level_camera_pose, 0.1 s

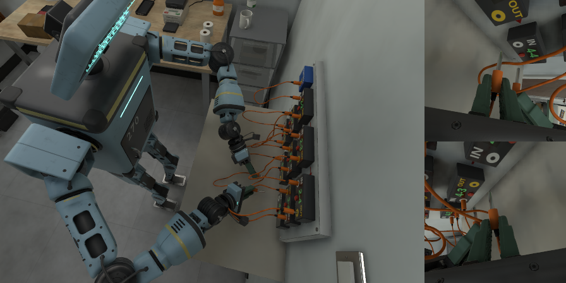R 153 794 210, 74 50 45, -13 77 -63, 12. L 175 801 278, 50 50 -71, -14 -76 -64, 13. Base. Camera 896, 0 88 47, 100 0 0
R538699303574550545487577437012 L544700319550550429486424436013 B500500500

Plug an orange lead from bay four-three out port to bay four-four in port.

R542700301574550545487577437000 L548702320550550429486424436000
